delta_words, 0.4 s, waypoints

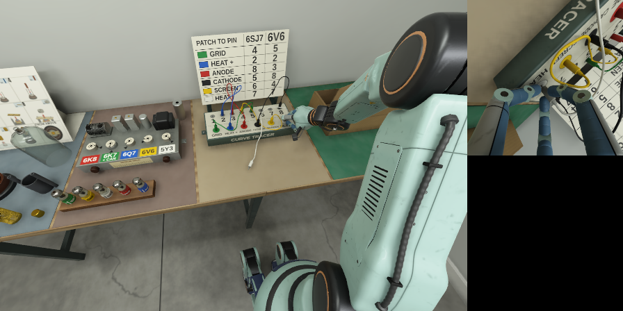R 235 553 568, -37 68 64, -40 -73 55, 12, tips 0 -16 145, 11 7 144, -12 6 145. Base. Head -10 56. Camera 621, 0 83 56, 100 0 0

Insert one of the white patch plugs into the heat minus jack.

R down 1 away 1 tipnear 3 tipright 1 open 26t500491503i514507503m488509502 B500500500
